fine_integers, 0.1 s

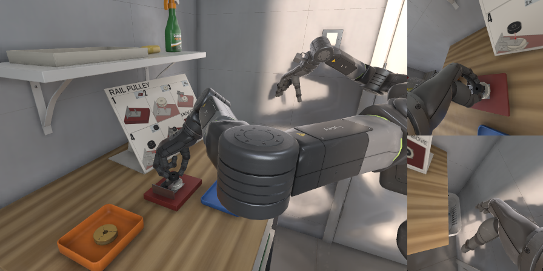R 566 -84 184, 0 0 -100, 100 0 0, 96, tips 15 -12 123, 21 106 124, 4 106 125, -13 107 122, -28 104 102. L 435 519 67, -1 0 -100, -49 -87 0, 23, tips 16 -28 124, 23 -65 125, 6 -66 125, -10 -40 62, -21 -39 55. Base. Camera -93 742 419, 79 -48 -39, -52 -86 0
56595,-8441,18390,-22209,-22212,47,9600,1496,-1204,12306,2111,10564,12424,396,10632,12533,-1254,10668,12163,-2815,10436,10223,43475,51900,6661,30384,-7898,-149,2285,1610,-2778,12387,2343,-6502,12510,640,-6625,12520,-965,-4024,6197,-2052,-3885,5549,0,0,0

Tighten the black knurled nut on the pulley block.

56571,-8447,18416,-22211,-22207,51,9600,1492,-1200,12307,2112,10562,12425,393,10631,12533,-1256,10666,12164,-2816,10434,10224,43452,51846,6618,27276,-15474,-29,805,1570,-4109,12056,2254,-5853,12334,626,-5903,12267,-965,-4023,5902,-2026,-3882,5432,4,-6,-3
